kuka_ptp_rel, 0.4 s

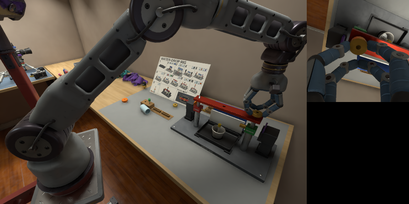R joints 12 46 61 0 72 -146, 993 -144 975, 1 0 -100, -69 72 -1, 25, tips 19 -19 146, 18 22 146, -18 5 141, -18 -5 141. Torso joints 353. Base. Camera 489 -401 1291, 30 80 -52, 92 -38 -6

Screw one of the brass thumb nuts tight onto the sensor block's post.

PTP_REL {A1 1.26, A2 1.19, A3 -2.24, A4 0.14, A5 1.31, A6 50.03}
GRIP(10.1)
